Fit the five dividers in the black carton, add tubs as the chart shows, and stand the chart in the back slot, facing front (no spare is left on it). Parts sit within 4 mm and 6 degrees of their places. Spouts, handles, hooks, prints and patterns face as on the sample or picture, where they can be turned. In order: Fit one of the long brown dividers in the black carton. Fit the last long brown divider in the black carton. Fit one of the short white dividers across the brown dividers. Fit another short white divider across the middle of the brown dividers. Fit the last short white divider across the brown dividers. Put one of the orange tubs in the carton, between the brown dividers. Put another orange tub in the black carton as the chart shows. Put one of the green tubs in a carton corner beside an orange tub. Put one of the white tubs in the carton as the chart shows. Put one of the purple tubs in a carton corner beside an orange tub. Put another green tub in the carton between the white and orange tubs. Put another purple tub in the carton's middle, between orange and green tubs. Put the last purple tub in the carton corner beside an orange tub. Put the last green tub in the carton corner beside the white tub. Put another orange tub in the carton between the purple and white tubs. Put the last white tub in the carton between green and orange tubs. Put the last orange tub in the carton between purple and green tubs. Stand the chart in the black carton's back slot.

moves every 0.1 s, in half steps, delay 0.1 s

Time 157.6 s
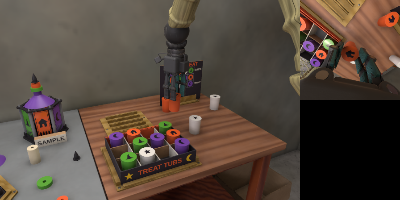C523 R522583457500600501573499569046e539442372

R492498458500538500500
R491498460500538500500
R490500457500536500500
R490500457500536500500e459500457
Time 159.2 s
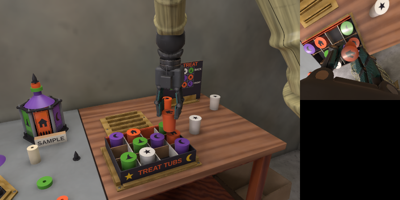C523 R513583421500600501592500460046e507445331

R490500457499538502500
R490500457498538499500e462522445
R491500460498538499500e462524445
R490500462500536500500e486508457
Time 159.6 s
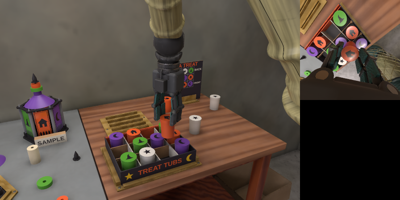C523 R511583411500600501576500435046e500449319

R494506467500536500500e513490477
R496514473500538500500e524484497
R495524482499538502500e504498505
R498528489499534502500e478514507
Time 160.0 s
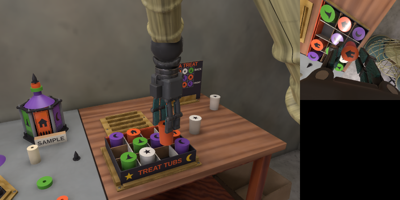C523 R510586405500600501554501416046e501448316

R499526494500528500500e476516508
R499520497500520500500
R502510501500510500500
hold
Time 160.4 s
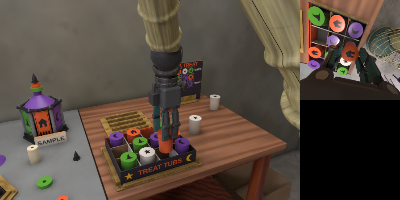C523 R510591405500600500540500408046e497450318

R500498500
hold
R499502497
R499518497
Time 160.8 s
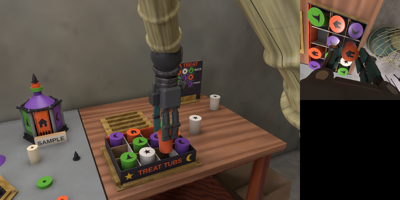C523 R510591405500600501540501408046e497451318

R501534496
R501542496
R499542497
R501536498
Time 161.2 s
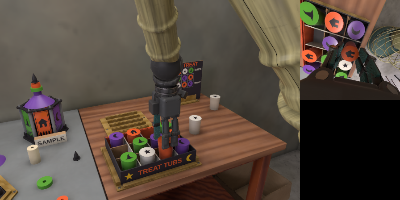C523 R510600404500600501540500408046e496452325

R501528498
R501518498
R499512497
hold
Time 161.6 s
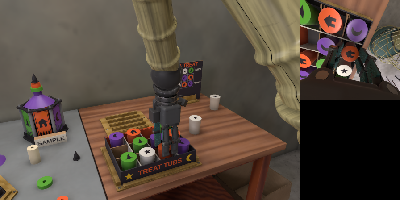C523 R510604404500600501540501408046e495453330

hold
R499506502
hold
R500500500
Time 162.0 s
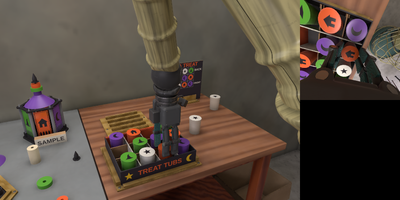C523 R510604404500600501540501408046e495453330

hold
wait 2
R498500499500500500510
R498500499500500500503
R500498500
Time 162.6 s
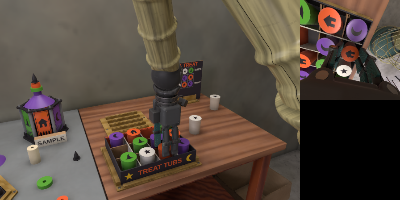C523 R510604404500600501540501408046e495453330

R500480500
R500458500
R508462513
R522482532501498498500
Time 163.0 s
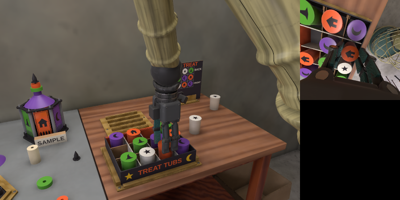C523 R510599404500600501540501409049e497451325

R534500557498494499500
R546502575500492500508
R554500580500492500500e521500587
R553498582500492500500
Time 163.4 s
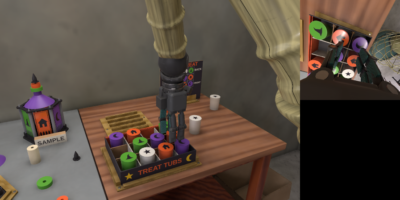C523 R519598418500600500544500410057e501450342

R552500584501490498500
R554500585501490498500
R556498584501492498500
R555498583503492499500
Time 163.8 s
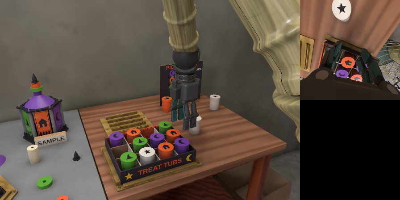C523 R531598437500600500550500414057e508452361

R548498576503492499500
R543498565500492500500e523512555
R531498547
R519498532503498499500
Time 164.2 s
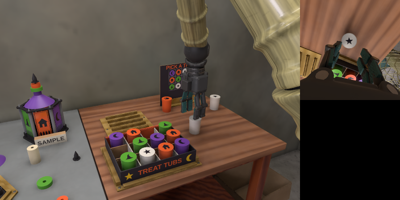C523 R541598453500600499555499417057e514454373

R510498517503498499500
hold
hold
hold
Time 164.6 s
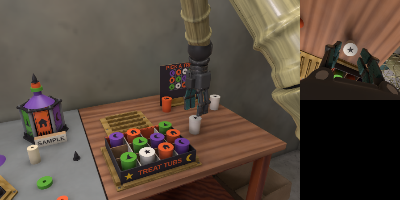C523 R543598456501600500556500417057e515454375

R501518496
R501536496
R499538497
R501530498
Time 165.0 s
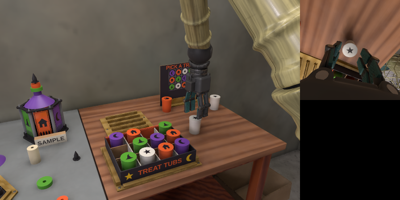C523 R543603455501600500556500417057e516456379

R501518498
R499510497
hold
R500500500
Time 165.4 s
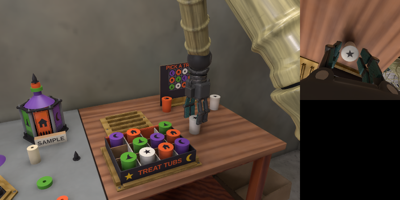C523 R543607455501600500556500417057e516457381

R500498500500500500484
hold
hold
hold
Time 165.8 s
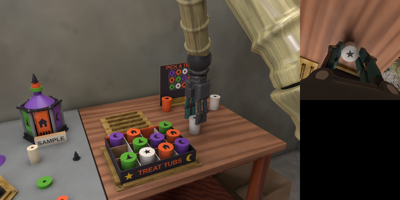C523 R543607455501600500556500417046e516457381

hold
hold
R501480498
R501456498
R499432497500502500500
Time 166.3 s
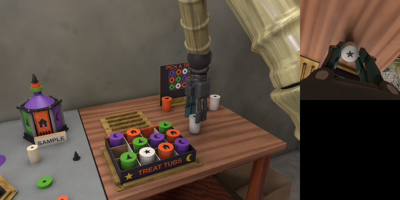C523 R543602455501600500556500417046e516455378

R497416498500504500500
R491408496500506500500
R481412489500508500500e470484431
R449444475498508499500e454498432
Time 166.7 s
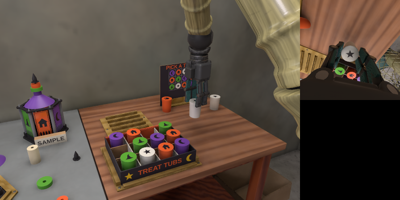C523 R541583454500600501552501415046e512450364

R419480462498506499500e447508435
R407498456500506500500
R408500454500508500500
R409500453500508500500
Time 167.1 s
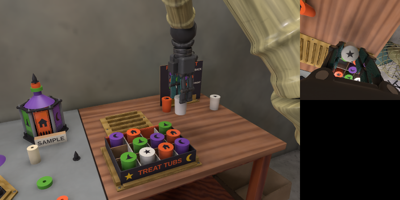C523 R522581445501600501548500412046e500453349

R408500454499506502500
R408500454499506502500
R413504458499506502500
R436526469500506500500e463526470
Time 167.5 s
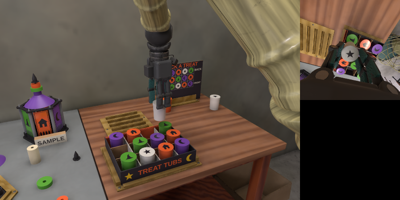C523 R502581435501600500543500410046e491457335

R465548484500506500500e470528499
R487550494499504502500e484518516
R498534499
R501514498
